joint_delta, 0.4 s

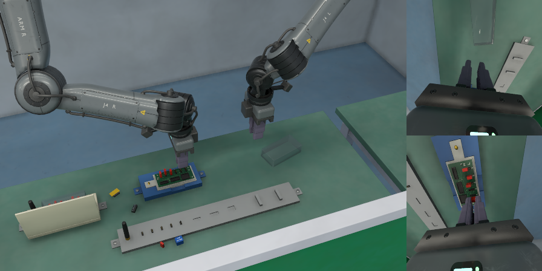R joints 24 9 -82 84 -66 -63 55, 204 31 63, 0 0 -100, -100 0 0, 9. L joints 25 59 -79 117 -55 -47 39, 211 254 117, 0 0 -100, 100 0 0, 17. Torso joints 653. Base. Camera 999 -158 969, -68 22 -70, 31 95 -1

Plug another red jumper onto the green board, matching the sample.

R503506494500521513485498 B500500500
